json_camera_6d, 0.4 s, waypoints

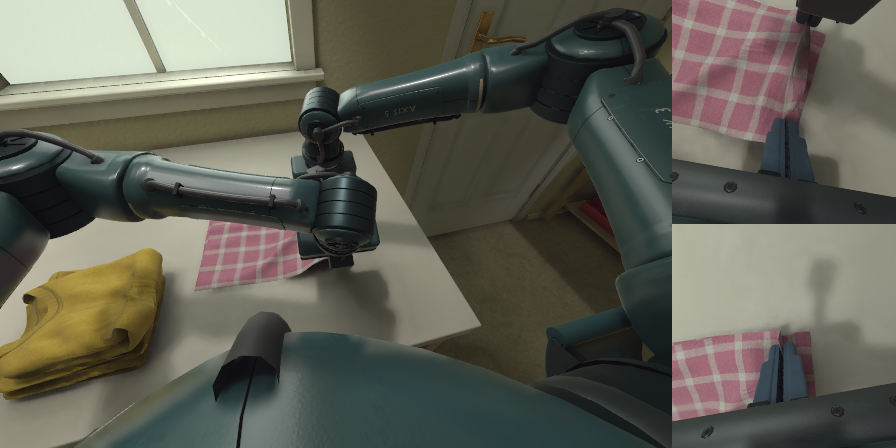R -25 -45 550, -2 53 85, 99 -13 11, 2. L -5 46 464, -7 28 96, 99 -12 11, 1. Base. Head -14 48. Camera 1229, 0 -66 -75
{"right": {"position": [-0.025, -0.045, 0.550], "rotation": [-0.165, -0.839, 0.518, 0.986, -0.128, 0.107], "gripper": 0.002}, "left": {"position": [-0.005, 0.046, 0.464], "rotation": [-0.149, -0.952, 0.266, 0.986, -0.124, 0.109], "gripper": 0.001}, "base": [0.000, 0.000, 0.000], "head": [-0.241, 0.846]}

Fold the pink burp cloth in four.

{"right": {"position": [-0.024, -0.042, 0.553], "rotation": [-0.157, -0.839, 0.521, 0.987, -0.121, 0.102], "gripper": 0.002}, "left": {"position": [-0.005, 0.048, 0.466], "rotation": [-0.149, -0.952, 0.266, 0.986, -0.124, 0.108], "gripper": 0.000}, "base": [0.000, 0.000, 0.000], "head": [-0.240, 0.846]}
